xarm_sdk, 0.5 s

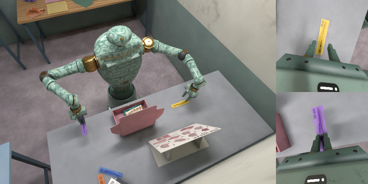R 403 -445 930, 35 -3 -94, -7 -100 1, 13. L 545 369 890, -3 -32 -95, -100 9 0, 40. Base. Camera 992 -298 2039, -49 25 -84, 44 90 1
right.set_servo_cartesian([403.1, -445.3, 930.4, 179.6, -20.4, -3.7])
right.set_gripper_position(102)
left.set_servo_cartesian([544.6, 369.4, 890.1, 179.9, -18.9, -95.1])
left.set_gripper_position(307)
base.move(0.0, 0.0, 0.0)

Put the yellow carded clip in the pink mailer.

right.set_servo_cartesian([403.6, -344.0, 935.8, 179.8, -20.0, -3.9])
right.set_gripper_position(80)
left.set_servo_cartesian([552.4, 386.9, 881.3, 180.0, -18.7, -95.0])
base.move(0.0, -0.1, 0.0)
